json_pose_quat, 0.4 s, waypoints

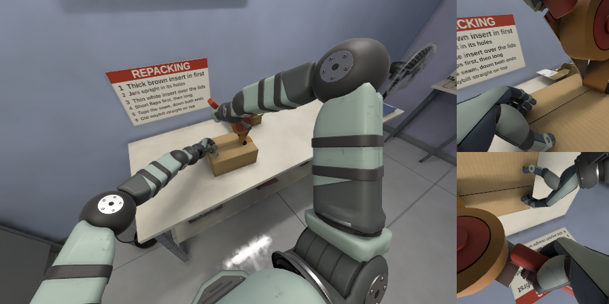R 645 -316 293, 73 -65 -20, 47 69 -55, 0, tips 14 33 102, 17 42 103, 4 26 89, -7 21 80. L 616 -243 122, 1 -64 -77, -97 18 -16, 55, tips 13 -6 104, 18 -74 105, 3 -74 105, -10 -74 102. Base. Head -30 46. Camera 122 -40 648, 60 -34 -72, -49 -87 0
{"right": {"position": [0.645, -0.316, 0.293], "rotation": [0.501, 0.051, 0.772, -0.388], "gripper": 0.000, "thumb": [0.014, 0.033, 0.102], "index": [0.017, 0.042, 0.103], "middle": [0.004, 0.026, 0.089], "ring": [-0.007, 0.021, 0.080]}, "left": {"position": [0.616, -0.243, 0.122], "rotation": [0.207, 0.581, -0.739, 0.271], "gripper": 0.055, "thumb": [0.013, -0.006, 0.104], "index": [0.018, -0.074, 0.105], "middle": [0.003, -0.074, 0.105], "ring": [-0.010, -0.074, 0.102]}, "base": [0.000, 0.000, 0.000], "head": [-0.516, 0.802]}

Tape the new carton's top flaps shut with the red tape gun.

{"right": {"position": [0.647, -0.315, 0.291], "rotation": [0.501, 0.055, 0.775, -0.382], "thumb": [0.016, 0.052, 0.093], "index": [0.016, 0.032, 0.098], "middle": [0.004, 0.023, 0.085], "ring": [-0.007, 0.017, 0.076]}, "left": {"position": [0.616, -0.243, 0.126], "rotation": [0.208, 0.582, -0.739, 0.268], "gripper": 0.050, "thumb": [0.012, -0.009, 0.105], "index": [0.018, -0.069, 0.105], "middle": [0.003, -0.070, 0.105], "ring": [-0.011, -0.070, 0.102]}, "base": [0.000, 0.000, 0.001]}
